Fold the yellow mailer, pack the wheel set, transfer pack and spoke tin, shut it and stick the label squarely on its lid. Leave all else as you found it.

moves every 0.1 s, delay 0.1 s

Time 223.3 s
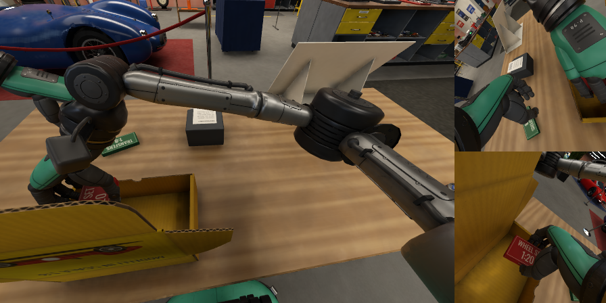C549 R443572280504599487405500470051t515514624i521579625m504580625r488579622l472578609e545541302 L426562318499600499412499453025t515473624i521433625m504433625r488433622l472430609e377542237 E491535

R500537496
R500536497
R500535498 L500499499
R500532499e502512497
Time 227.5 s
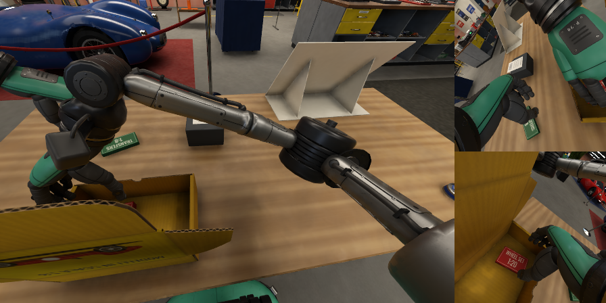C549 R442571281504599486405500470072t515503625i522590626m504590625r488590622l473592608e541552299 L426562318499600499412499453025t515473624i521433625m504433625r488433622l472430609e377542237 E491535

Re485527484
hold
hold
hold
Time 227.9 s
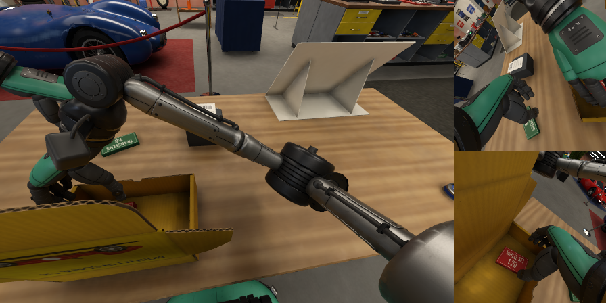C549 R442571281504599486405500470072t515503625i522590626m504590625r488590622l473592608e535563293 L426562318499600499412499453025t515473624i521433625m504433625r488433622l472430609e377542237 E491535

R521498509500505500500t500496500i499505500m500505500r500505500l499504499e518507502 L498502504500492500500t500504500i500496500m500496500r500496500l500496500
R542497518500509500500t500491500i499510500m500510500r500510500l499508497e539510504 L496505508500485500500t500510500i500490500m500490500r500490500l500491500
R552497522500511500500t500489500i500511500m500511500r500510500l499508496e553502508 L496506510500482500500t500514500i500486500m500486500r500488500l501489500
R552496522500511500500r500507500e555497506 L496506510501482500500t500517500i500484500m500484500r500486500l500484499
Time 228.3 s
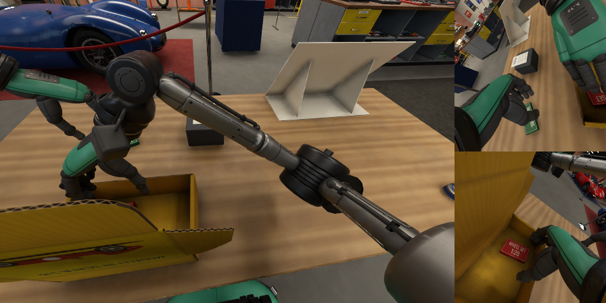C549 R454571286503599487402500478087t515496625i521598626m504598625r488598622l472597606e544565294 L425563320500600498419499441039t515480625i521426625m504426625r488426622l472424610e377542236 E491535

R550496522499511500500l500504498 L495507509501482499500t500517500i500483500m500483500r500484500l501486498
R550496521499512499500 L495506509500482499500t500518500i500483500m500483500r500482499l500487497
R550497521499512499500 L495506509500482500500t500515500i500486500m500485500r500483499l500490496
R551497522500511499500 L496506510501482500500l499492496
